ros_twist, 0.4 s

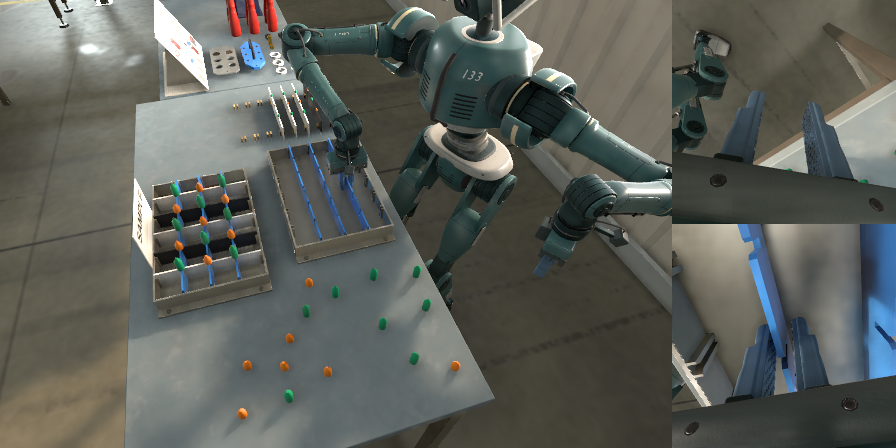R 353 -118 30, 0 0 -100, 93 -38 0, 15. L 275 445 175, 1 0 -100, 96 27 0, 32. Base. Camera 931 558 898, -40 -50 -76, -78 62 0

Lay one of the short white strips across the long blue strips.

right_twist: {linear: {x: 0.000, y: 0.000, z: 0.061}, angular: {x: 0.00, y: 0.00, z: 0.00}}
right_gripper: {position: 0.024}
left_twist: {linear: {x: 0.000, y: 0.000, z: 0.000}, angular: {x: 0.00, y: 0.00, z: 0.00}}
left_gripper: {position: 0.032}
cmd_vel: {linear: {x: 0.000, y: 0.000}, angular: {z: 0.000}}
